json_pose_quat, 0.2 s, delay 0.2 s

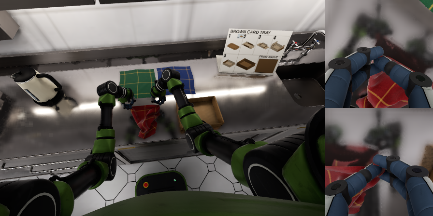R 584 -58 68, 0 0 -100, 14 -99 0, 0, tips 0 -5 145, 12 1 146, -12 5 147. L 578 125 76, 0 0 -100, 43 -90 0, 0, tips 0 2 143, 12 -3 147, -12 0 145. Base. Camera 100 -9 873, 48 -7 -88, -15 -99 0
{"right": {"position": [0.584, -0.058, 0.068], "rotation": [0.002, 0.998, 0.070, 0.000], "gripper": 0.000, "thumb": [0.000, -0.005, 0.145], "index": [0.012, 0.001, 0.146], "middle": [-0.012, 0.005, 0.147]}, "left": {"position": [0.578, 0.125, 0.076], "rotation": [0.000, -0.976, -0.218, 0.000], "gripper": 0.000, "thumb": [0.000, 0.002, 0.143], "index": [0.012, -0.003, 0.147], "middle": [-0.012, 0.000, 0.145]}, "base": [0.000, 0.000, 0.000]}

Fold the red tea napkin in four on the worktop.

{"right": {"gripper": 0.001, "thumb": [0.000, 0.025, 0.125], "index": [0.012, -0.021, 0.133], "middle": [-0.012, -0.022, 0.132]}, "left": {"position": [0.581, 0.137, 0.087], "rotation": [0.000, -0.982, -0.189, 0.001], "thumb": [0.000, -0.024, 0.127], "index": [0.012, 0.022, 0.132], "middle": [-0.012, 0.018, 0.134]}}
